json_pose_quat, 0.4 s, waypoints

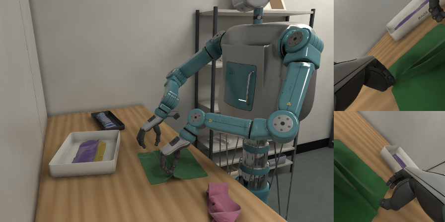R 496 -136 49, 0 0 -100, 100 -7 0, 43, tips 15 18 124, 21 76 126, 4 77 125. L 496 100 39, 0 0 -100, -100 7 0, 0, tips 17 -44 122, 18 -56 125, 5 -50 122. Base. Camera 839 903 532, -37 -89 -29, -92 39 -2
{"right": {"position": [0.496, -0.136, 0.049], "rotation": [0.001, 0.732, 0.681, 0.000], "gripper": 0.043, "thumb": [0.015, 0.018, 0.124], "index": [0.021, 0.076, 0.126], "middle": [0.004, 0.077, 0.125]}, "left": {"position": [0.496, 0.100, 0.039], "rotation": [0.000, -0.680, 0.733, 0.000], "gripper": 0.000, "thumb": [0.017, -0.044, 0.122], "index": [0.018, -0.056, 0.125], "middle": [0.005, -0.050, 0.122]}, "base": [0.000, 0.000, 0.000]}

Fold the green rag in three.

{"right": {"position": [0.490, -0.135, 0.049], "rotation": [0.001, 0.734, 0.679, -0.001], "gripper": 0.038, "thumb": [0.015, 0.020, 0.124], "index": [0.021, 0.073, 0.125], "middle": [0.004, 0.074, 0.126]}, "left": {"position": [0.496, 0.100, 0.037], "thumb": [0.018, -0.062, 0.114], "index": [0.019, -0.040, 0.118], "middle": [0.005, -0.047, 0.121]}}
